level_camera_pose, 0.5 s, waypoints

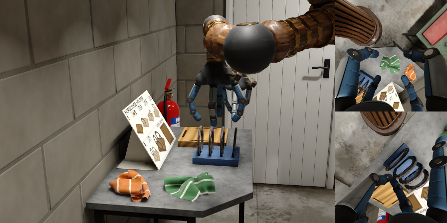R 294 466 1713, 0 100 0, -98 0 22, 0, tips 0 -7 178, 141 0 162, 0 7 178, -142 0 162. L 150 350 1238, 1 100 -3, -25 -2 -97, 100, tips 0 60 179, 59 0 179, 0 -60 179, -59 0 179. Base. Camera 682, -1 26 97, 100 3 0
R574616678500600500402500522000t500500500i500500500m500500500r500500500 L538588560501600497475498403100t500500500i500500500m500500500r500500500 B500500500

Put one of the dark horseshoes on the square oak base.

R573628670500600500402500522023t500485501i501500499m500514501r499500499 L538588559501600497475498403100i501500500r499500500
